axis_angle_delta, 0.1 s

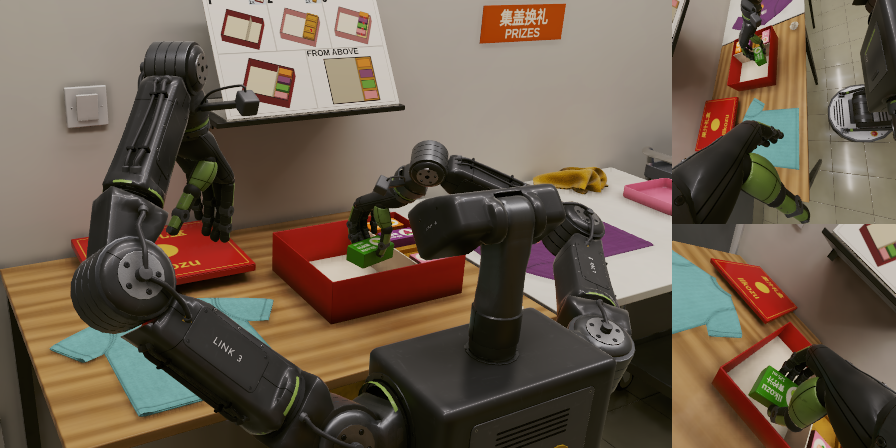R 531 -127 139, 4 3 -100, 96 29 5, 43, tips 15 17 124, 21 75 126, 4 75 125, -12 74 121, -28 71 109. L 306 291 324, -24 33 -91, -52 75 41, 96, tips 15 12 123, 21 -106 124, 4 -106 125, -13 -107 122, -28 -104 102. Base. Camera -628 614 731, 80 -46 -37, -48 -87 4

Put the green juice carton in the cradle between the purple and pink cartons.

right position: 1.6 -3.5 0.0; rotation: 0.13 -0.26 -0.96 3.7; gripper: 2.8; thumb: -0.1 0.9 -0.1; index: 0.0 -0.4 -0.1; middle: 0.0 -0.2 0.0; ring: -0.1 0.0 0.0; little: 0.0 0.1 0.0
left position: 0.0 0.0 0.0; rotation: 0.67 -0.73 -0.12 0.1
base: 0.0 0.0 0.0
